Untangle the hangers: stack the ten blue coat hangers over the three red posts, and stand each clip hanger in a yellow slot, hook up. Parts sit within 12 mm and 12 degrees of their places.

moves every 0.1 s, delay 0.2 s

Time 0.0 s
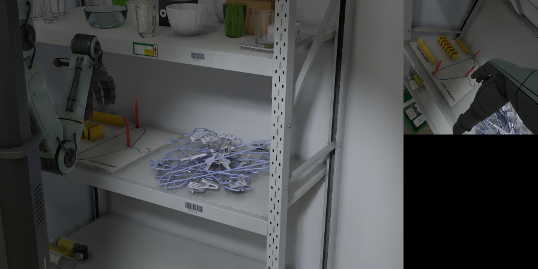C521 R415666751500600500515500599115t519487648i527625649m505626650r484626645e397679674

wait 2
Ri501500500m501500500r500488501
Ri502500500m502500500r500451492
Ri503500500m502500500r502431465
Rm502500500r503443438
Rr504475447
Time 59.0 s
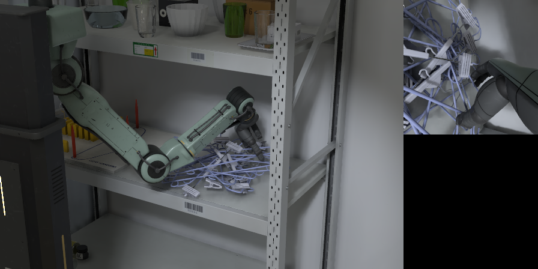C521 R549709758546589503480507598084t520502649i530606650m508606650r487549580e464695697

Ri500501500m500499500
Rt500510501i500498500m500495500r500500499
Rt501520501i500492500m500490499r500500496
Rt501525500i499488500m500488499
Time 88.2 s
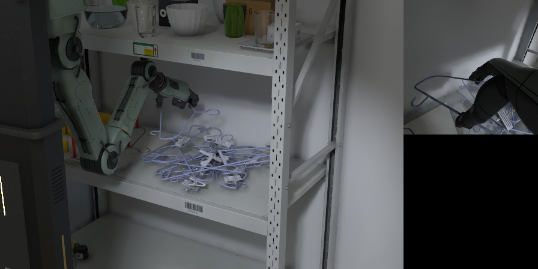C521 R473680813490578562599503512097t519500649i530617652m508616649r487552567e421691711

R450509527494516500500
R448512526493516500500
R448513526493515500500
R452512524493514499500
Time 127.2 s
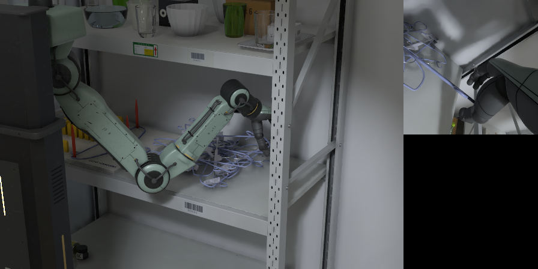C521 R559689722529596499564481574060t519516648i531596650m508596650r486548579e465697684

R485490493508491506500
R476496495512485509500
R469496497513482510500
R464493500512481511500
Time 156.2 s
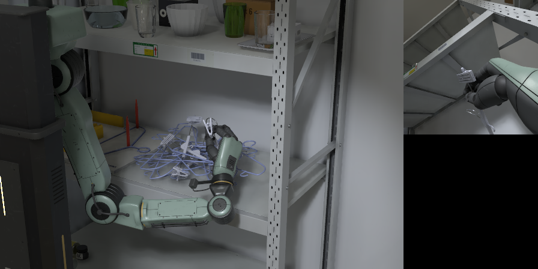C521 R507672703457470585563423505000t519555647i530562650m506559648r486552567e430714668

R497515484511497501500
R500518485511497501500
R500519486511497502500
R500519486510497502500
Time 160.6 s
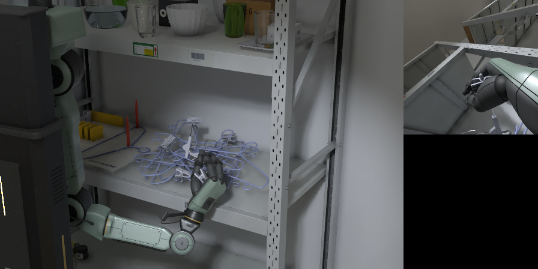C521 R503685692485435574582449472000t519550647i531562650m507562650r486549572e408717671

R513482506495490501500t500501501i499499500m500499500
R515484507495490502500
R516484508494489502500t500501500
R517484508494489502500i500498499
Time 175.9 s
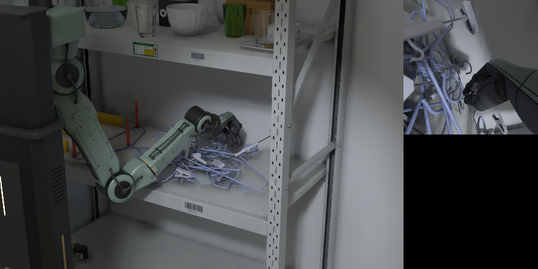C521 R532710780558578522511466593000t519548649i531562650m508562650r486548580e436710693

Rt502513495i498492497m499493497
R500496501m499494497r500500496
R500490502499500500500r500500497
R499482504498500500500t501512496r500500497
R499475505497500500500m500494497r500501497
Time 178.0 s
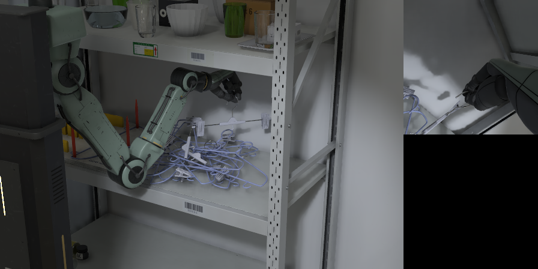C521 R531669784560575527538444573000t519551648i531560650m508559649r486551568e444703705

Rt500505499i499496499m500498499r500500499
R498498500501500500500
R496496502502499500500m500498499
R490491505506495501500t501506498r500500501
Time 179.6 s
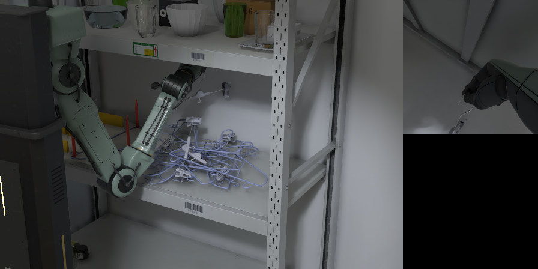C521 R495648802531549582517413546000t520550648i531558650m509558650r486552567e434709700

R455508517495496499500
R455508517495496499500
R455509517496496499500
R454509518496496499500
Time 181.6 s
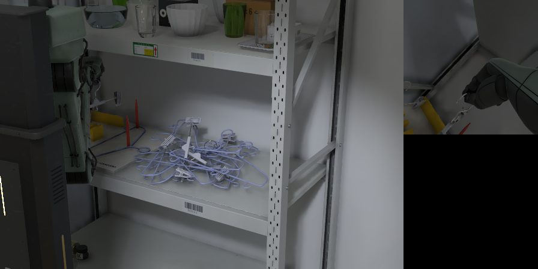C521 R394670843509572569494432573000t519550649i530558650m507558650r486552567e401706719

R462515522497493505500
R467513519498494505500
R473511515498495504500
R484506510499496502500
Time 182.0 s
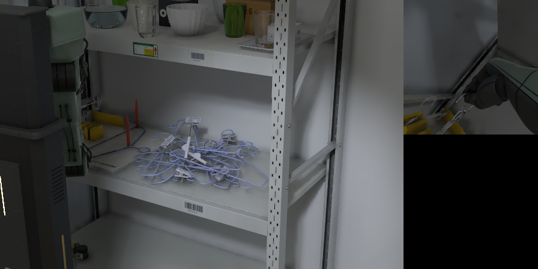C521 R376677853497576565491435576000t519550649i530558650m507558650r486552567e396702725

R493502504500498501500
R499500501t502513495i498493497m500494497
Rt501508497i499496498m500497498
Rt501507498m500497499
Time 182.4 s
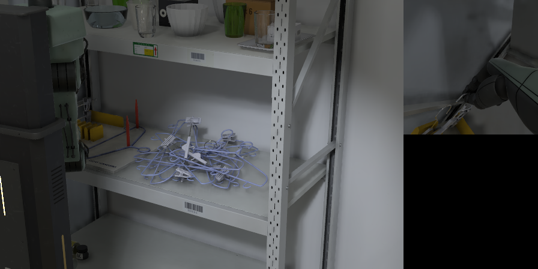C521 R369680857492577564490436576000t519550649i530558650m507558650r486552567e395701727

Ri499497499
R500500500r500500501
R500501500500502501500
R500503500500504500500m500497498
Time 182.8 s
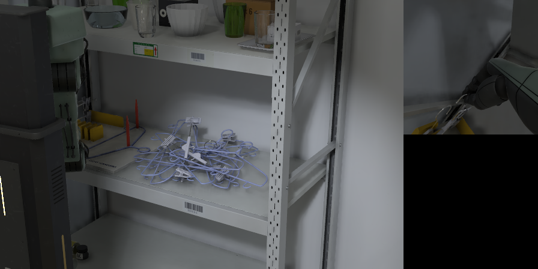C521 R370680857492577564490436576000t519549649i531558649m508558650r486552567e395701727

R500506501500507500500
R500509503500510500500
R500510503500511500500t501509497
R500511502500510500500t501511496i498495498m500496497r500500499
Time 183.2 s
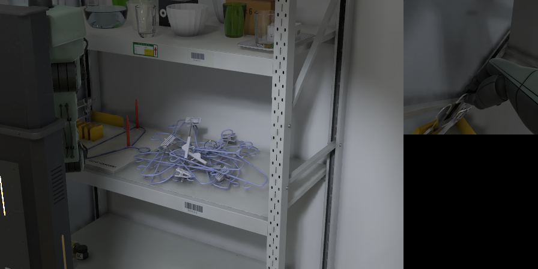C521 R370682858496577564496436577000t519549649i531558650m508558650r486552568e393701726

R499513501500507499500t501512496i498494498m499495497
R500515500t501513495m499494497
R500515499
R500516499
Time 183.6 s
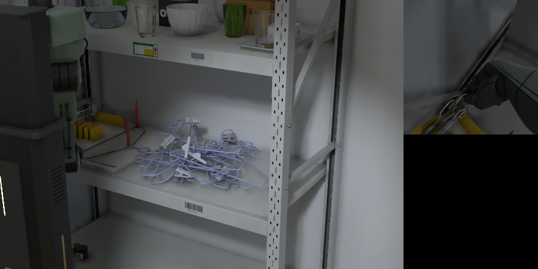C521 R370687859505577564506436576000t520550649i531558650m508558649r486552567e391702724

R500514500t501513496i498493497
R500513500
R500510500t499500500i499501500m500504500r500500501
R500507500t501514495i497492497m499493496
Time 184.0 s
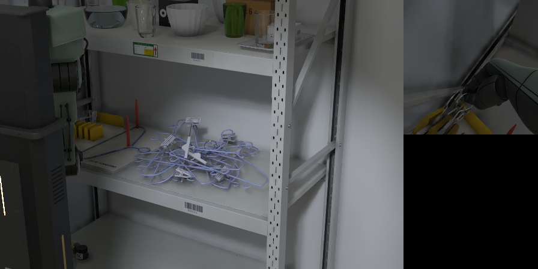C521 R370694858505577564506436576000t520551648i532559650m508558650r486552567e391703722

hold
Rt500503499i499499499m500500499
Rt500498500i499502500m501503500r500498504
Rt500501500m501502500r500498507
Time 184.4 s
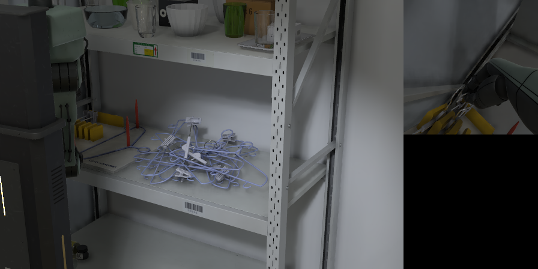C521 R370696858505577564505436576000t520551648i532559650m507558649r486552568e391703721

Rt501510497i498495498m500496498r500499505
Rt501512496i498493497m499495497r500500499
Rt500507497i499495498m500497498r500501497
Rt501513495i497489497m499490497r500501497
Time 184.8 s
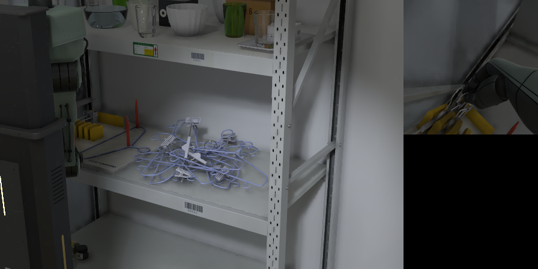C521 R370696858505577564505436577000t520552648i531562650m508561649r486550574e391703721

Ri498490497m499491497r500500498
Rt501506497i499495498m500497498r500499501
Rt500493500i500508501m501511501r500498505
Rt500484501i500516500m501514501r500499507
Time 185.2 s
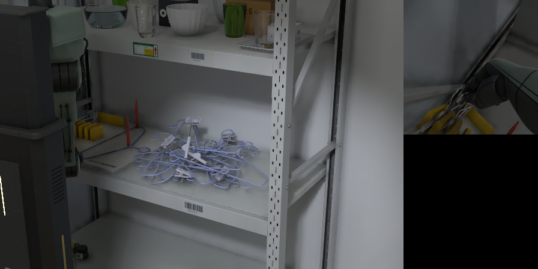C521 R370696858505577564505436576000t520552648i531560650m507559650r486550570e391703721

Rt499484501m500512500r500499507
Ri500510500m500510500
Ri499504500m500506500
hold
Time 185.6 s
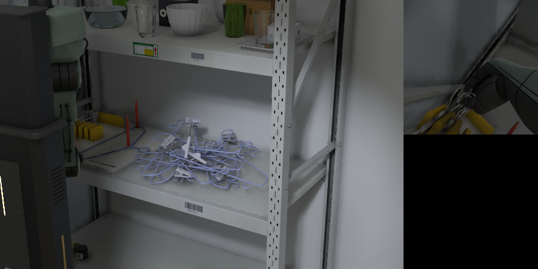C521 R370696858505577564505436576017t519537649i531575650m508573649r486548579e391703721

hold
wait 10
R500498498
R500495496
R499489491
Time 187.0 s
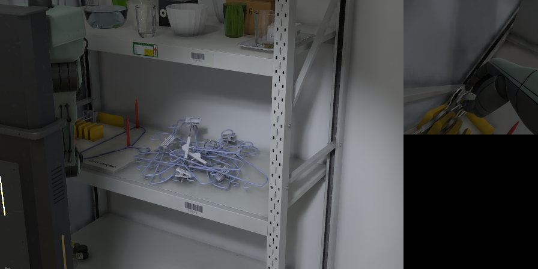C521 R370696858505577564505436577023t519535648i530577650m508577650r486548580e391703721

R501483486
R508481484499501501500
R517482484499502502500
R532487480498503502500
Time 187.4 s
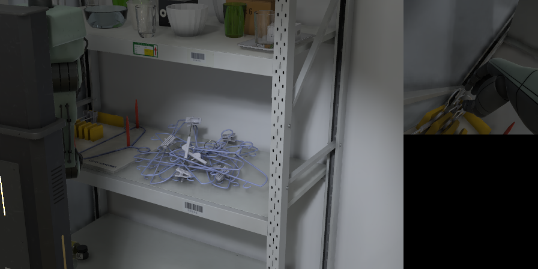C521 R371691854505577564506436576023t519535648i530577650m508577650r486548580e392705719

R545492475497505503500
R551494473498506504500
R552495473497506504500
R552496473497506504500
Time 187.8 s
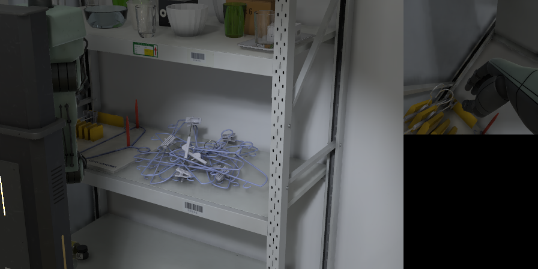C521 R386685844505579562513438578023t519535648i530577650m508577650r486548580e398708713

R551496473497506503500
R550496474497505503500
R549495475497505503500
R549495475497506503500
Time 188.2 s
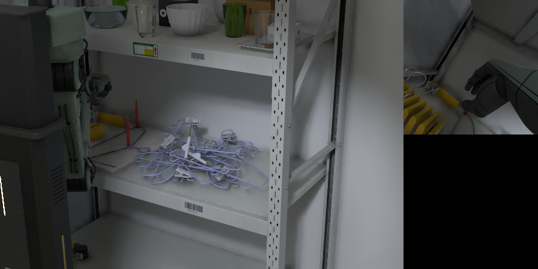C521 R409683831505581558523442578023t519535648i530577650m508577650r486548580e405711707

R551496474497506504500
R551497472497506504500
R550498471496506503500
R547504468496506503500
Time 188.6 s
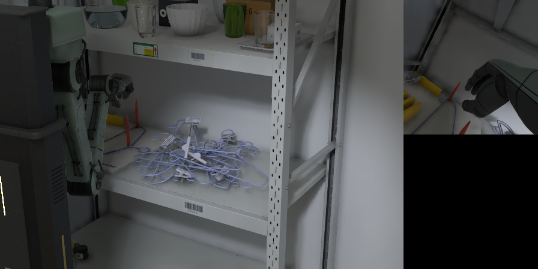C521 R431682819505583555533447578023t519535648i530577650m508578650r486548580e412712703

R543511465497506503500
R539515464498506502500
R537516465498506502500
R537517464497506502500
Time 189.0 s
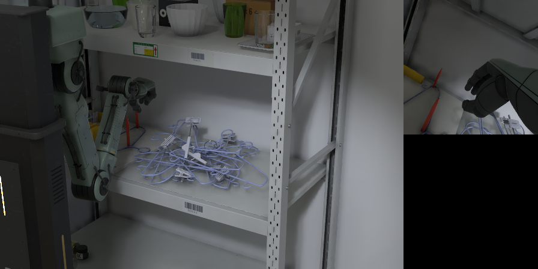C521 R451684804505586551542452577023t519535648i530577650m508578650r486548580e416714695

R538517463497507502500
R539517462497507503500
R539517461497506503500
R540518461497506502500
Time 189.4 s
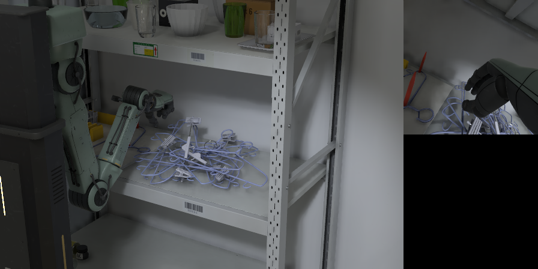C521 R467692788506588548551456574023t519535648i530577650m508578650r486548580e416716685

R539518462497506502500
R538517464498506502500
R536516465498506502500
R536516465497506502500
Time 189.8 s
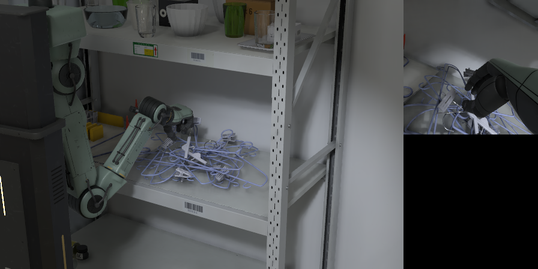C521 R485700770506589544559461571023t519535648i530577650m508578650r486548580e416716679

R534515467497506502500
R525511476498504502500
R513506487498502501500
R505502495
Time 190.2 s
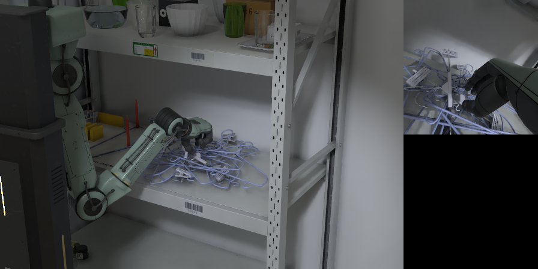C521 R500707755506591541566465567023t519535648i530577650m508578650r486548580e418716677

hold
hold
hold
R500505503
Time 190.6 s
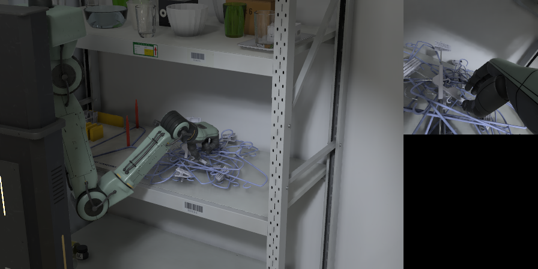C521 R502708753506591540567466567023t519535648i530577650m508578650r486548580e418716678

R501511506501500499500
R501517509
R501519510501501499500
R501516508
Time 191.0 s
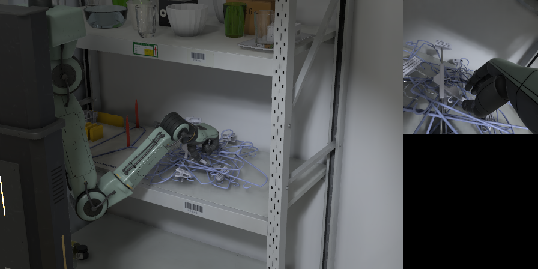C521 R503711755507591541566465566023t519535648i530577650m508578650r486548580e416717677

R501510505
hold
R500501500
hold
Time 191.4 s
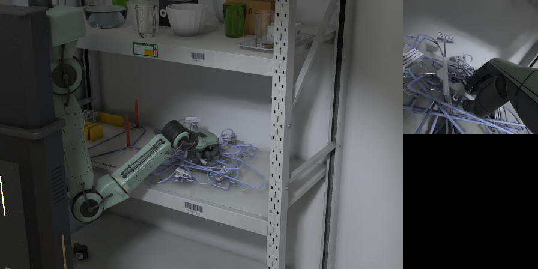C521 R503717758508591541567465566022t519535648i530577650m508577650r486548580e415717676

hold
Rt500503500i500496500m500497500
Rt500505500i500494500m500496500
Ri500494500m500495500
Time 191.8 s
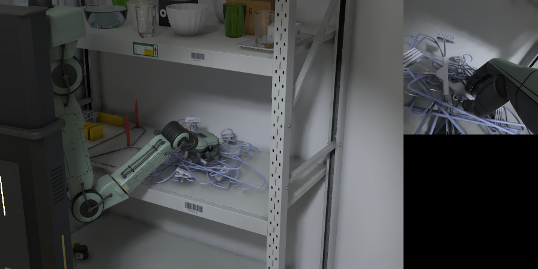C521 R503717758508591541567465566021t519536648i530576650m508576650r486548580e415717676

Rt500504500i500494500m500495500
Rt500503500i500494500m500495500
Rt500504500i500494500m500495500
Rt500504500i500494499m500495500
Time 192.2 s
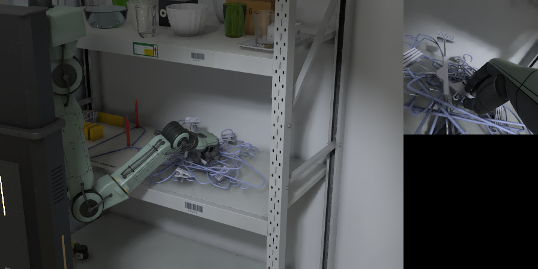C521 R503717758508591541567465566008t519541649i531568650m508570650r486548580e414717676

Rt500499500i500499499m500495500
Rt501509497i499494498m500497498r500500499
Rt502518494i498490497m499494496r500500497
Rt503526490i497487495m499491494r500500496
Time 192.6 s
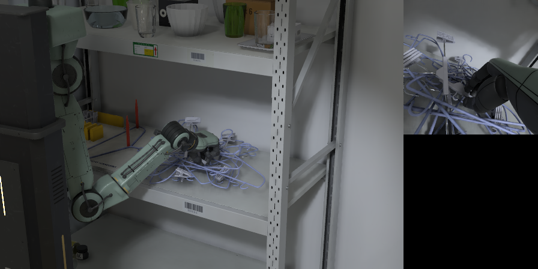C521 R503717758508591541567464566005t520541649i531566650m508566650r486548579e415717676

Rt502524491r500500496
Rt502524491i497487495m499490495r500500497
Rr500500497
Rr500501497
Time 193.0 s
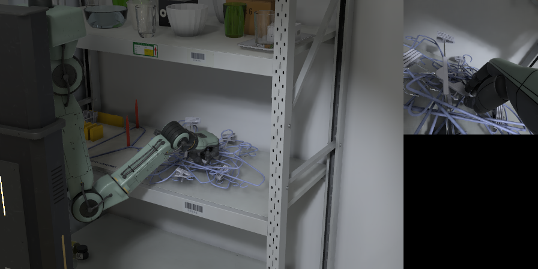C521 R503717758508591541567464566003t519543648i530565650m508566649r487548575e414717676

hold
Rt503524491r500501497
hold
Rr500501497
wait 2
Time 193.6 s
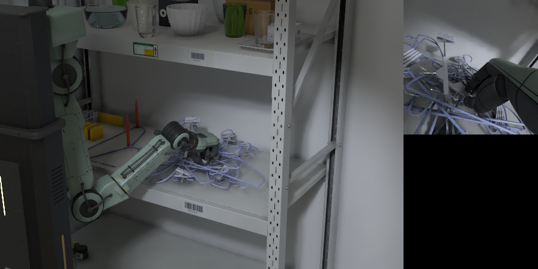C521 R503717758508591541567464566003t519543648i531565650m508566649r486550569e414717676

R499497501501502497500r500502499
R498493503504505493500
R497489505506509488500
R497486507508513485500
R496485507509513485500
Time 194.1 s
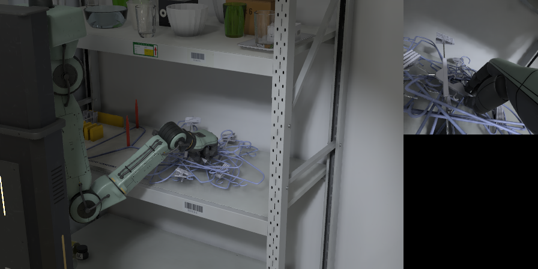C521 R503715759517588544567457560003t519543648i531565650m508566649r486552567e408717673

R497486506509511485500
R498489506507510487500
R498493505504508489500
R498496504502507490500
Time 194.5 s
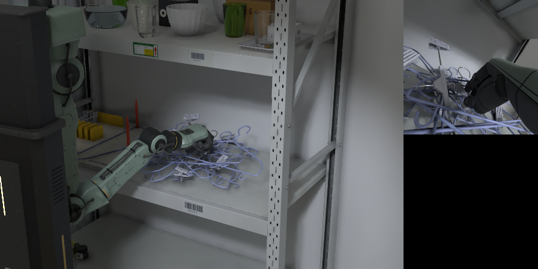C521 R503708762544576548565436541002t519544648i531564650m508567650r486552567e400717667

R498497504502507491500
R498497503501507492500
R499498503500507492500
R500499503500507492500
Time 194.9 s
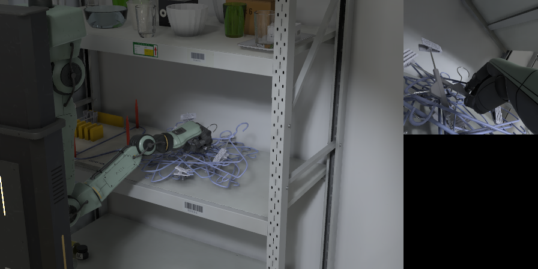C521 R503706764559567545559426532002t518544648i531564650m508567650r486552567e398717664

R500499503500506492500
R502498502499502497500
R505497501498497503500
R506496501497494505500t505522492m499487494
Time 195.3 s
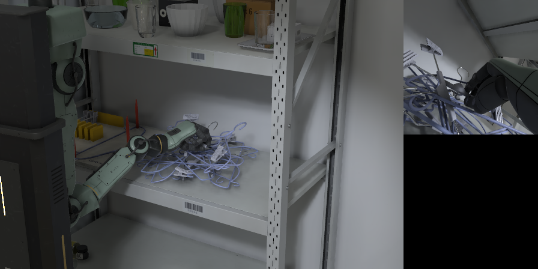C521 R503705765570560539553420527002t518544648i531564650m508567650r486552567e399717664

R505496501497493506500
R505496500498493506500
R505495500498493506500
R505496501498493507500
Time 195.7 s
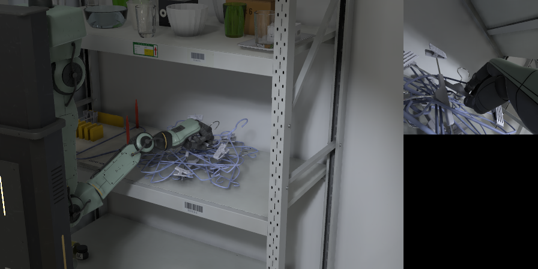C521 R505704765561567542557426535002t519544648i531564650m508567650r486552567e401717667

R506496501498492508500
R507496501497490509500
R507494502497489509500
R504495503498496503500
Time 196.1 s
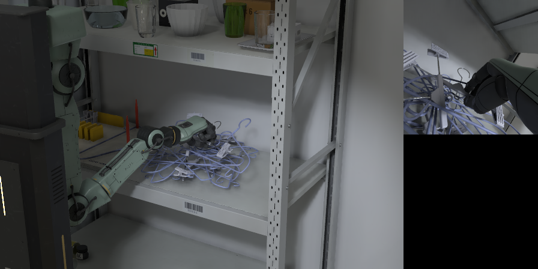C521 R507703766548575547560434545002t519544648i531565651m508566650r486552567e407717673

R501497503499504495500
R498498503500508490500
R497498503501509489500
R497499503501509490500
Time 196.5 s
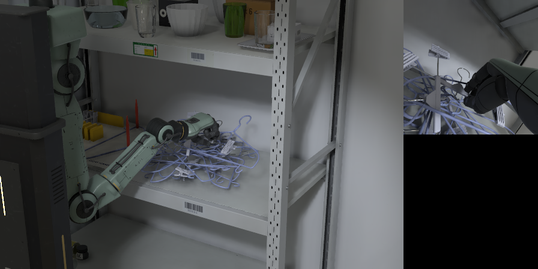C521 R509701767547576545559435548002t519544648i531565650m508566650r486552567e408717674

R498500503500509490500
R498499503500508490500
R498499503501507491500
R498499502501508491500
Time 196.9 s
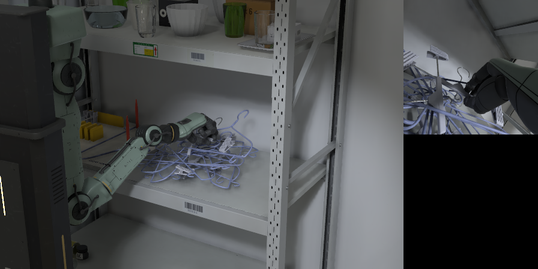C521 R509701768564567538554426540002t519544648i531564650m508567650r486552567e405717671

R498500502500508491500
R499499503500507492500
R499499502500505494500
hold
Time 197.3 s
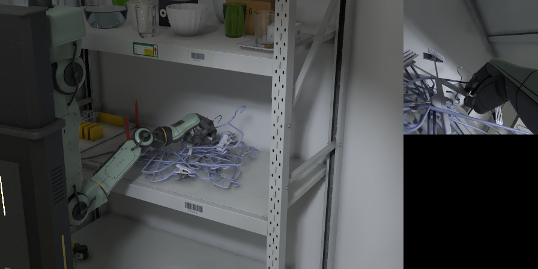C521 R508700768576557530547419534002t519544648i531564650m508567650r486552567e404717670

R500500500500501499500
hold
hold
hold
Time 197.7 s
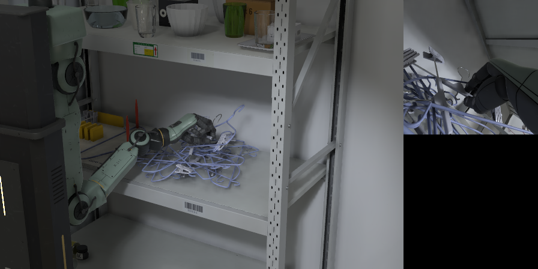C521 R508700769580554528545417533002t519544648i531564650m508567650r486552567e404717670

hold
R500501500t505522492m499487493
Re499493498
Re498487497
Re498484497
Re498483497
